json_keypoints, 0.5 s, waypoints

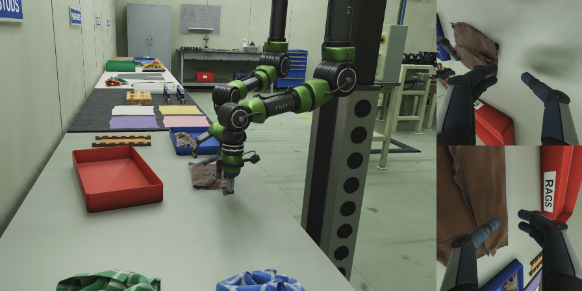R 405 -7 887, 61 -1 -79, 79 -1 61, 30, tips 0 -24 146, 12 23 147, -12 23 147. L 369 203 874, 0 -59 -81, 0 81 -59, 40, tips 0 29 146, 12 -28 147, -12 -28 147. Base. Camera 637 1257 1316, -22 -93 -29, -98 21 4
{"right": {"points": [331.6, -5.8, 982.0, 385.0, -6.7, 871.7, 424.8, -7.0, 902.5], "thumb": [0.0, -24.5, 145.6], "index": [11.5, 22.9, 146.7], "middle": [-11.5, 23.0, 146.5]}, "left": {"points": [369.8, 273.5, 971.2, 369.6, 227.3, 856.5, 369.3, 178.7, 891.7], "thumb": [0.0, 29.2, 145.8], "index": [11.5, -27.9, 146.7], "middle": [-11.5, -27.9, 146.8]}, "base": [0.0, 0.0, 0.000]}

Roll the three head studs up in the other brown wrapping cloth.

{"right": {"points": [332.1, -10.1, 985.4, 355.1, -10.2, 865.0, 401.5, -10.6, 884.3], "thumb": [0.0, -24.6, 145.6], "index": [11.5, 23.4, 146.7], "middle": [-11.5, 23.1, 146.5]}, "left": {"points": [369.7, 273.6, 971.2, 369.5, 227.6, 856.3, 369.3, 178.7, 891.7], "thumb": [0.0, 29.3, 146.0], "index": [11.5, -28.4, 147.0], "middle": [-11.5, -28.3, 146.9]}, "base": [0.1, -0.1, 0.000]}
